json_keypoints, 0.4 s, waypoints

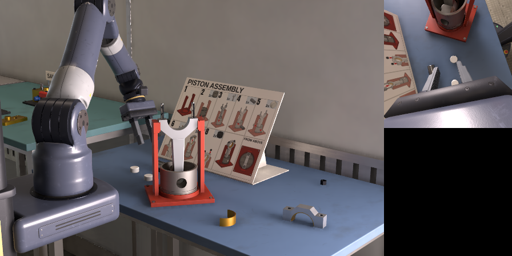R 480 163 120, -6 -47 -88, -100 2 6, 44. Base. Camera -734 -1214 624, 69 68 -25, 70 -72 0
{"arm": {"points": [487.1, 219.0, 225.6, 512.1, 162.6, 117.8, 448.1, 163.8, 121.3]}, "base": [0.0, 0.0, 0.000]}

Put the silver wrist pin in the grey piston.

{"arm": {"points": [550.0, 245.7, 164.7, 582.0, 186.3, 60.4, 517.9, 186.5, 60.3]}, "base": [0.1, -0.1, 0.000]}
